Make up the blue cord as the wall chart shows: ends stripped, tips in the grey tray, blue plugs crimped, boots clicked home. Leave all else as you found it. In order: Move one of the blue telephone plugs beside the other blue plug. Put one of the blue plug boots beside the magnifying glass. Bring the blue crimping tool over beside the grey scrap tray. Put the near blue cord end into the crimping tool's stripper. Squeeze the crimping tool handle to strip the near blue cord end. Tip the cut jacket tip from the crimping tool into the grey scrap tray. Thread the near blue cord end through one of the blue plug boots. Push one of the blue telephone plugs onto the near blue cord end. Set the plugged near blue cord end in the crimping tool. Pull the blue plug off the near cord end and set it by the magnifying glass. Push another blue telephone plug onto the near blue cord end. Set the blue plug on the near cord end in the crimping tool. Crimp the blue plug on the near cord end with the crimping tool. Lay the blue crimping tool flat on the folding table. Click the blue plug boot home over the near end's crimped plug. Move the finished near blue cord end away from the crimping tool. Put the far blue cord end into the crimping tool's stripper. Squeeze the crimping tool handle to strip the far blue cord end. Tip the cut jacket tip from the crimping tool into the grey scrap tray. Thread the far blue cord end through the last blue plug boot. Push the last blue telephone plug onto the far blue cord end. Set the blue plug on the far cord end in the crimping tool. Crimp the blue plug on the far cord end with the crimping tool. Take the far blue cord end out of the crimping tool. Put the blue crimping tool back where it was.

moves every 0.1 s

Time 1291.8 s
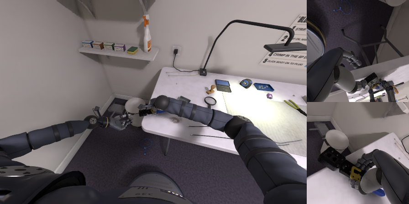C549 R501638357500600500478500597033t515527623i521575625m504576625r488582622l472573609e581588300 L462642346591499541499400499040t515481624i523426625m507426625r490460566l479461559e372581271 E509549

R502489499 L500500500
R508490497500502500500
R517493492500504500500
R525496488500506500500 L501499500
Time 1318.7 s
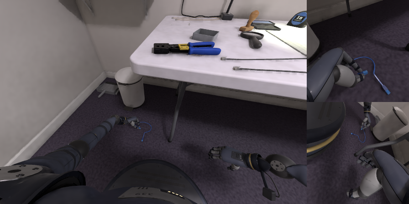C549 R586649282500600500417500555075t515502624i521592625m504592625r488593622l472594608e638551218 L467698359542587473447500415000t516465625i516447626m506455565r490457557l478459552e416617286 E509549

R500475500e500477498 L500474500e496478499
R500479500e500479500 L500478500e499479500
R500480500e500480501 L500480500e501480500
R500479500e500479500 L500480500e501480500
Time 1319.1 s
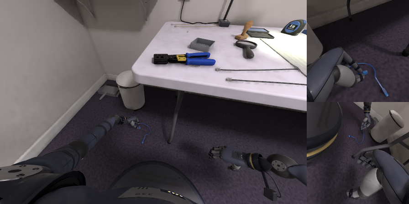C549 R586648282500600500417500555075t515502624i521592625m504592625r488593622l472594608e638550218 L467697359542587473447500415000t516465625i516447626m506455565r490457557l478459552e415617286 E509549

R500479500e500479500 L500479500e500479500
R500479500e500479500 L500478500e499479500
R500480500e500480500 L500479500e500479500
R500479500e500479500 L500480500e500479500
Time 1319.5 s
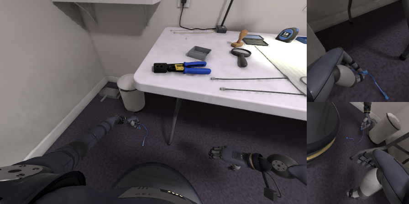C549 R585648282500600500417500555075t515502624i521592625m504592625r488593622l472594608e638550218 L467697359542587473447500415000t516465625i516447626m506455565r490457557l478459552e415617286 E509549

R500480500e500480501 L500480500e501480501
R500480499e500480500 L500479500e500479500
R500478501e500479500 L500479500e500479500
R500480500e500479501 L500480500e501480500
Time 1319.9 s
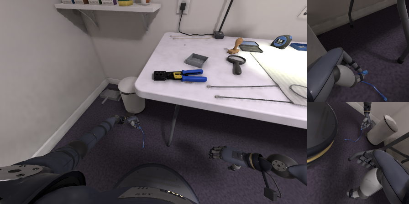C549 R586648282500600500417500555075t515502624i521592625m504592625r488593622l472594608e638550218 L467697359542587473447500415000t516465625i516447626m506455565r490457557l478459552e415617286 E509549

R500481499e500480501 L500480500e501480500
R500479500e500479500 L500479500e499479500
R500478501e500480500 L500479500e499479500
R500479500e500480500 L500479500e500480500
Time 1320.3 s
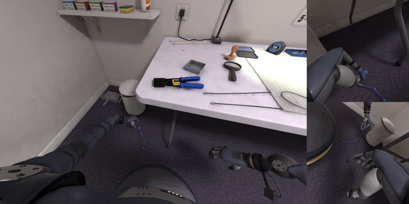C549 R585648282500600500417500555075t515502624i521592625m504592625r488593622l472594608e638550218 L467697359542587473447500415000t516465625i516447626m506455565r490457557l478459552e415617286 E509549

R500480500e500480500 L500480500e501480500
R500481499e500480501 L500481500e501480501
R500481500e500481501 L500481500e501480501
R500482500e500482501 L500481500e502480501
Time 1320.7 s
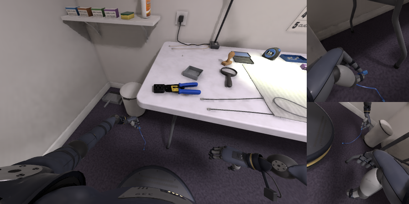C549 R586648282500600500417500555075t515502624i521592625m504592625r488593622l472594608e638550218 L467697359542587473447500415000t516465625i516447626m506455565r490457557l478459552e415617286 E509549

R500485500e500483503 L500484500e505480502
R500489500e500487503 L500489500e504485502
R500494500e500493502 L501495500e502493501
hold
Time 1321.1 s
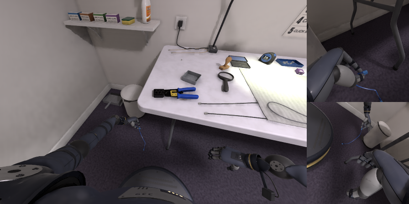C549 R586650282500600500417500555075t515502624i521592625m504592625r488593622l472594608e638551219 L467699359542587473447500415000t516465625i516447626m506455565r490457557l478459552e417618287 E509549

L500499500
hold
hold
hold
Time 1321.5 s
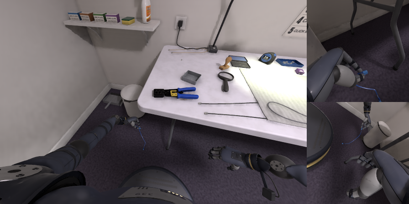C549 R586650282500600500417500555075t515502624i521592625m504592625r488593622l472594608e638551219 L468699359542587473447500415000t516465625i516447626m506455565r490457557l478459552e416618287 E509549

hold
hold
hold
hold
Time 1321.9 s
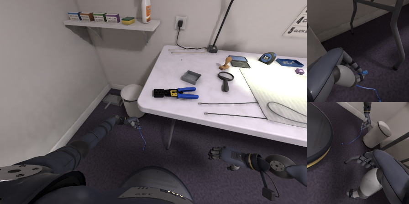C549 R586650282500600500417500555075t515502624i521592625m504592625r488593622l472594608e638551219 L468699359542587473447500415000t516465625i516447626m506455565r490457557l478459552e416618287 E509549

hold
hold
hold
hold
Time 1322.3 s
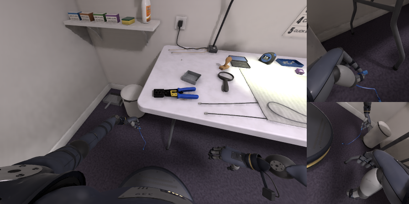C549 R586650282500600500417500555075t515502624i521592625m504592625r488593622l472594608e638551219 L468699359542587473447500415000t516465625i516447626m506455565r490457557l478459552e416618287 E509549

hold
hold
hold
hold
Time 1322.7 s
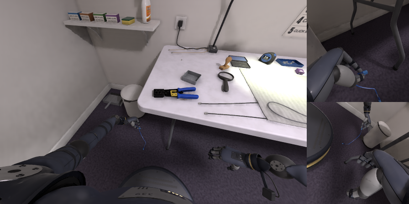C549 R586650282500600500417500555075t515502624i521592625m504592625r488593622l472594608e638551219 L467699359542587473447500415000t516465625i516447626m506455565r490457557l478459552e416618287 E509549

hold
hold
hold
hold
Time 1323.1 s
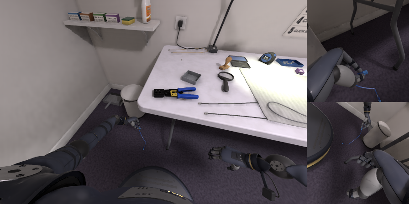C549 R586650282500600500417500555075t515502624i521592625m504592625r488593622l472594608e638551219 L467699359542587473447500415000t516465625i516447626m506455565r490457557l478459552e416617287 E509549

hold
hold
hold
hold
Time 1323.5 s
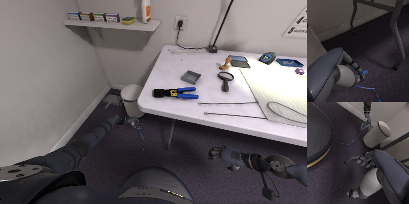C549 R586650282500600500417500555075t515502624i521592625m504592625r488593622l472594608e638551219 L467699359542587473447500415000t516465625i516447626m506455565r490457557l478459552e416617287 E509549

hold
hold
hold
hold
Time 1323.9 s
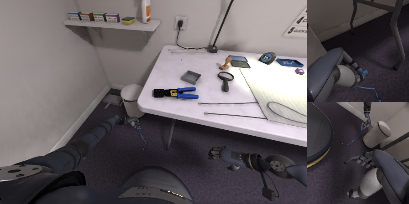C549 R586650282500600500417500555075t515502624i521592625m504592625r488593622l472594608e638551219 L467699359542587473447500415000t516465625i516447626m506455565r490457557l478459552e416617287 E509549

hold
hold
hold
hold
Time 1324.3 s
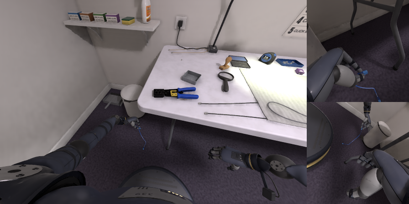C549 R586650282500600500417500555075t515502624i521592625m504592625r488593622l472594608e638551219 L468699359542587473447500415000t516465625i516447626m506455565r490457557l478459552e416617287 E509549

hold
hold
hold
hold
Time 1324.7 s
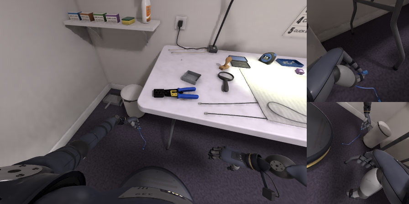C549 R586650282500600500417500555075t515502624i521592625m504592625r488593622l472594608e638551219 L468699359542587473447500415000t516465625i516447626m506455565r490457557l478459552e416617287 E509549

hold
hold
hold
hold
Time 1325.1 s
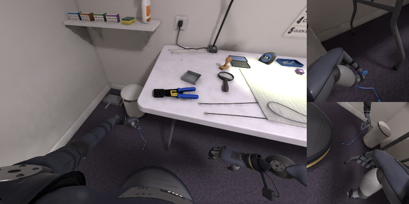C549 R586650282500600500417500555075t515502624i521592625m504592625r488593622l472594608e638551219 L468699359542587473447500415000t516465625i516447626m506455565r490457557l478459552e416617287 E509549

hold
hold
hold
R499499500 L500499500
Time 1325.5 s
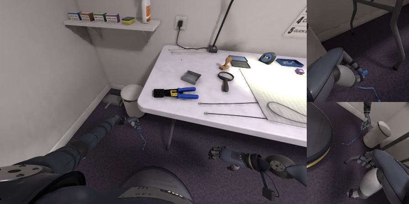C549 R586650282500600500417500555075t515502624i521592625m504592625r488593622l472594608e638551219 L467699359542587473447500415000t516465625i516447626m506455565r490457557l478459552e416617287 E509549

R499495500e500496500 L500495500e500495500
R500490500e500490500 L499490500t500494498i501508497r500500501e501489500
R501484500e500484500 L500484500e501484500
R500480500e500480500 L500480500e500481500
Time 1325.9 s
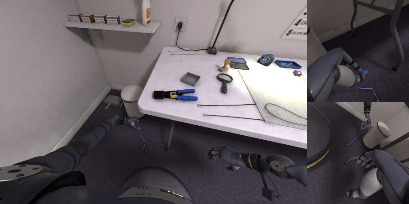C549 R586650282500600500417500555075t515502624i521592625m504592625r488593622l472594608e638551218 L467698359542587473447500415000t516465625i517448625m506455565r490458558l478459552e416618287 E509549

R500476500e500478499 L500476500e497479499
R500475500e500478498 L500475500e496479498
R500477500e500479499 L500477499e498480499
R500479500e500479500 L500478499e499479500
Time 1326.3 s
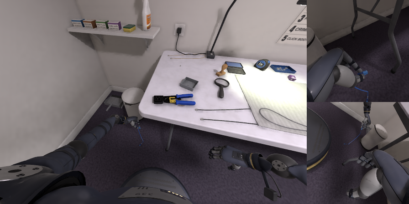C549 R586648282500600500417500555075t515502624i521592625m504592625r488593622l472594608e638550218 L467697359542587473447500415000t516465625i517448625m506455565r490458558l478459552e415617286 E509549

R500479500e500479500 L500478500e500478501
R500479500e500479500 L500479501e501478501
R500478500e500479500 L500479500e500479500
R500480500e500480501 L500480500e501480500
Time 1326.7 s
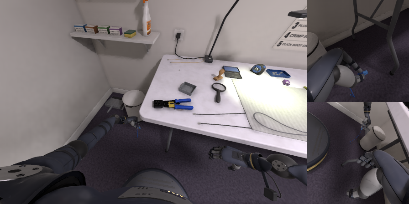C549 R586648282500600500417500555075t515502624i521592625m504592625r488593622l472594608e638550218 L467697359542587473447500415000t516465625i517448625m506455565r490458558l478459552e415617286 E509549

R500480500e500480501 L500480500e500480500
R500481500e500480501 L501480500e500480500
R500480500e500480500 L500480500e500480500
R500479500e500480500 L500479500e500480500
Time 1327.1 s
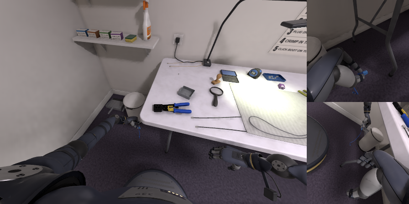C549 R586648282500600500417500555075t515502624i521592625m504592625r488593622l472594608e638550218 L467697359542587473447500415000t516465625i517448625m506455565r490458558l478459552e415617286 E509549

R500479500e500480500 L500479500e500480500
R500481500e500481500 L500480500e500480500
R500480500e500481500 L500481500e500480500
R500480500e500480500 L500481500e500480500
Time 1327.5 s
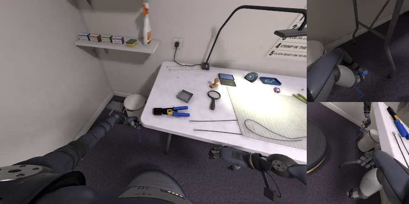C549 R586648282500600500417500555075t515502624i521592625m504592625r488593622l472594608e638550218 L468697359542587473447500415000t516465625i517448625m506455565r490458558l478459552e415617286 E509549

R500480499e500480500 L499480500e500480500
R500481500e500481501 L499480500e501480500
R500482500e500481502 L500482500e503480501
R500486500e501483504 L501486499e506481502
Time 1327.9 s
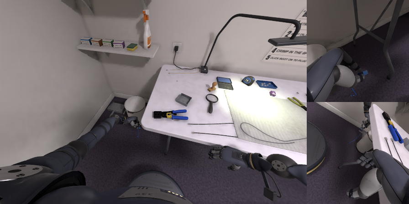C549 R586649282500600500417500555075t515502624i521592625m504592625r488593622l472594608e638550218 L467697359542587473447500415000t516465625i517448625m506455565r490458558l478459552e415617286 E509549

R500491500e500489503 L501491500e504487502
hold
hold
L499499500
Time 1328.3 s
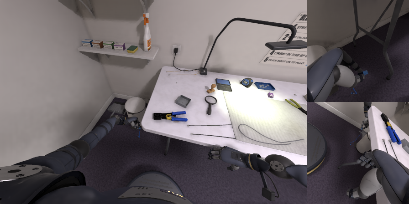C549 R586650282500600500417500555075t515502624i521592625m504592625r488593622l472594608e638551219 L468699359542587473447500415000t516465625i517448625m506455565r490458558l478459552e416618287 E509549

hold
hold
hold
hold
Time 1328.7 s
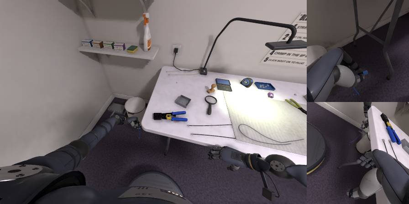C549 R586650282500600500417500555075t515502624i521592625m504592625r488593622l472594608e638551219 L467698359542587473447500415000t516465625i517448625m506455565r490458558l478459552e416618287 E509549

hold
hold
hold
hold
